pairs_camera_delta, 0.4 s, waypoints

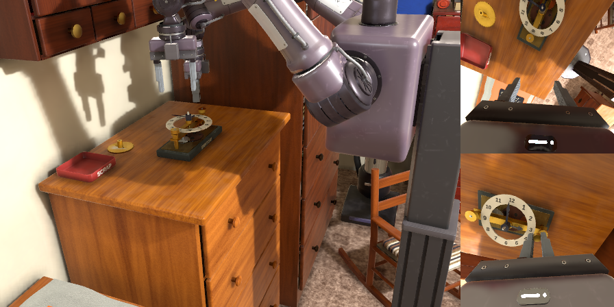R -105 -176 1403, 5 90 42, 4 -43 90, 15. L -134 -170 1138, 5 90 43, 100 -4 -3, 70. Base. Camera 574, -4 -90 -43

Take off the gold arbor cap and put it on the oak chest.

R: position x=+29 y=-8 z=+91 rotation rx=+0.1 ry=+0.0 rz=+0.1 grip=-14 | L: position x=+4 y=+2 z=+78 rotation rx=+2.2 ry=+40.6 rz=+19.4 grip=-42 | base forward=+0 left=+0 turn_left=+0.0
